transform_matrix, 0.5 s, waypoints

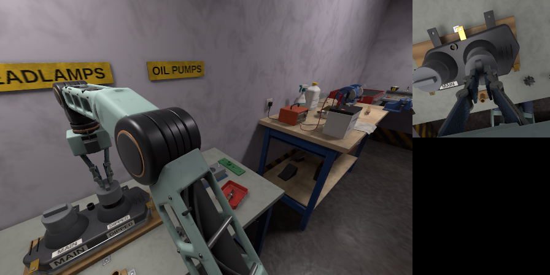R 508 319 229, 0 0 -100, 36 -93 0, 13. Base. Camera 8 109 593, 86 -25 -44, -28 -96 0
matrix: 0.931 0.364 0.002 0.508 0.364 -0.931 -0.002 0.319 0.002 0.002 -1.000 0.229; gripper: 0.013
base: 0.000 0.000 0.000

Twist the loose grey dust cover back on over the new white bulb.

matrix: 0.933 0.360 0.004 0.507 0.360 -0.933 -0.001 0.319 0.003 0.002 -1.000 0.221; gripper: 0.000
